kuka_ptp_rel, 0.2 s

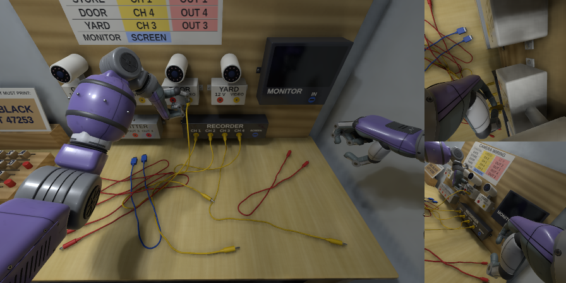R joints 40 26 30 123 61 -90 -22, 481 -309 209, 36 17 -92, 82 40 40, 13, tips 17 27 107, 17 66 108, 6 44 74, -10 40 66. L joints 83 13 -17 70 53 -94 134, 679 70 216, 40 -88 -26, 5 -26 96, 0, tips 16 -34 107, 19 -54 110, 7 -45 63, -10 -43 56. Torso joints 408. Base. Head 0 43. Camera 176 0 515, 74 0 -68, 0 -100 0

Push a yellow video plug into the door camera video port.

R: PTP_REL {A1 -0.03, A2 -0.01, A3 0.02, A4 0.11, A5 0.00, A6 -0.03, A7 0.05}
R: GRIP(13.2)
L: PTP_REL {A1 0.26, A2 -0.07, A3 -0.01, A4 -0.47, A5 -0.02, A6 0.11, A7 -0.20}
L: GRIP(0.6)
